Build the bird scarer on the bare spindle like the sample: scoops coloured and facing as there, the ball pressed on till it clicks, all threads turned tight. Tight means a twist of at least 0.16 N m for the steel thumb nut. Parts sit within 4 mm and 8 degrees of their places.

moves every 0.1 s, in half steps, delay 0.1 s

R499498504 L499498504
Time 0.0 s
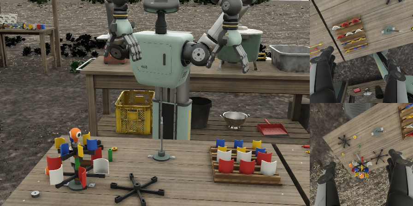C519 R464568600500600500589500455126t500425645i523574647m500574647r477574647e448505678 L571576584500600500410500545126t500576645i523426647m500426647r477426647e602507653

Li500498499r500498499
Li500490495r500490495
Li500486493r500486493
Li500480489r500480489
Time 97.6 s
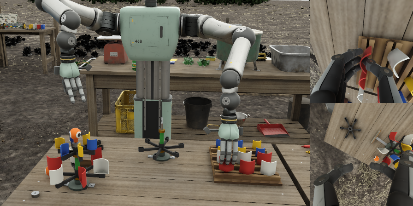C519 R411609591500600500551500414036t500473629i523599633m500526631r477602629e377517653 L570659548498598479509521597000t500509645i523495646m500492647r477497646e595552624

L474444516500556487500i500504499m500512495r500505498
L463462522499578484500m500513495
L458478526500588479500t500489495r500504499e481464491
L458486526500588479500e480482489
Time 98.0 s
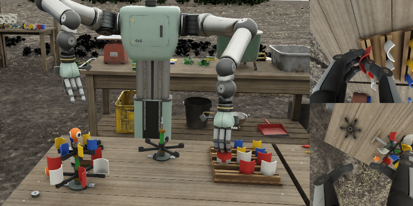C519 R411609591500600500551500414036t500473629i523599633m500526631r477602629e377517653 L565649551499598479548519586000t500507643i523499644m500491647r477500644e596543625

L457490524500586479500e483490491
L458494526500586481500e483494491
L458496526500586481500e481492491
L460492525499584482500e481488491
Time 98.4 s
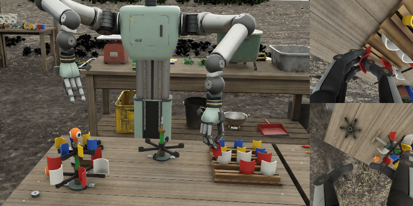C519 R411609591500600500551500414036t500473629i523599633m500526631r477602629e377517653 L555647556500598480595507530000t500508644i523499644m500492647r477500645e593539623

L458492526500588479500e480498489
L458492526500588479500e485508492
L456496526500586481500e480508489
L460496525500586481500
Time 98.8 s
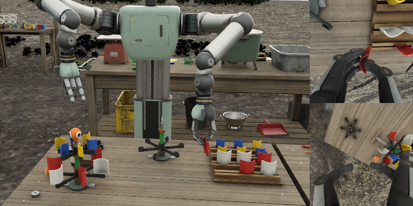C519 R411609591500600500551500414036t500473629i523599633m500526631r477602629e377517653 L547646561501598479596494474000t500508644i523499644m500492647r477500645e591538622

L457492524500588481500e476496489
L458494526500590479500
L458494527500590479500
L458494526500590479500e472494490
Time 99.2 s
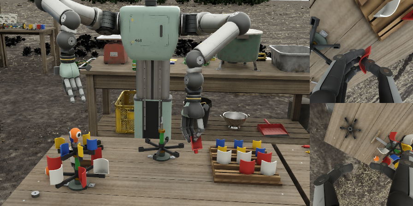C519 R411609591500600500551500414036t500473629i523599633m500526631r477602629e377516653 L538645565501598479559482421000t500508644i523499644m500492647r477500645e587537620

L460492525500588481500e472498490
L458494527502592480500e467492489
L460492525500590481500e467496489
L458494526500590479500e465496490
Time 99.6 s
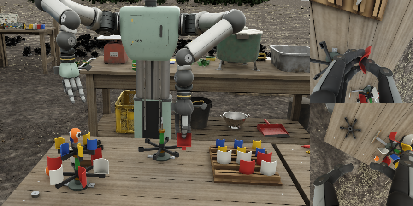C519 R411609591500600500551500414036t500473629i523599633m500526631r477602629e377516653 L528644570502598479494479402000t500508644i523499644m500492647r477500645e581535619

L458494526502590479500
L458492526502590480500e459492490
L460494525500586481500i500503498m500514494r500504498e466498492
L460496527500586481500e462492493
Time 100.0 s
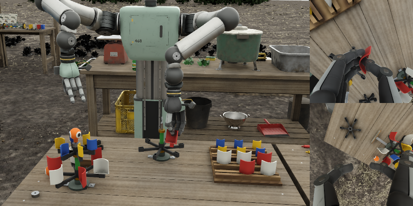C519 R411609591500600500551500414036t500473629i523599633m500526631r477602629e377516653 L519643575503598479432486428000t500508644i523499644m500492647r477500645e574532617

L460494525502588480500
L458494526502588480500
L458494526502586480500e463500495
L458494527502586480500
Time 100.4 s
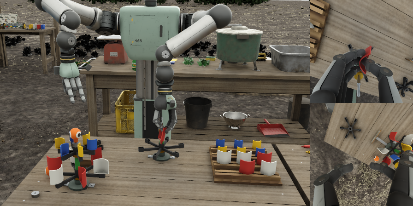C519 R411609591500600500551500414036t500473629i523599633m500526631r477602629e377517653 L509642581503598479400502493000t500508644i523500643m500492647r477500645e563529615

L461494524503586482500
L463492524503582482500
L477496515501550489500
L494498506501518496500
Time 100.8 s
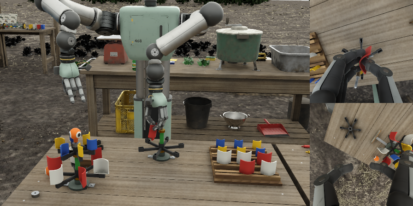C519 R411609591500600500551500414036t500473629i523599633m500526631r477602629e377517653 L501641585504598479412513546000t500508644i523500643m500492647r477500645e556527615

hold
hold
hold
hold
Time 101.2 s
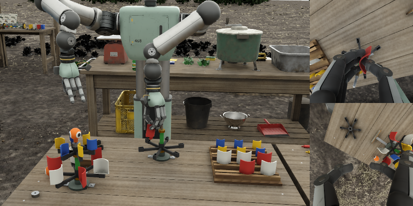C519 R411609591500600500551500414036t500473629i523599633m500526631r477602629e377517653 L500641585504598480416515553000t500508644i523500643m500492647r477500645e554526615

hold
L503498503
hold
Li500501500
L502498501
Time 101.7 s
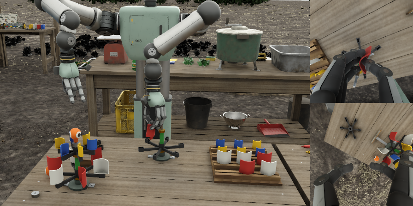C519 R411609591500600500551500414036t500473629i523599633m500526631r477602629e377517653 L500641586504598480416515553000t500508644i523500643m500492647r477500645e554526615

hold
L492498507499520496500
L476498518501556489500t500489496i500502499e479506498
L463500524503580482500e464506499
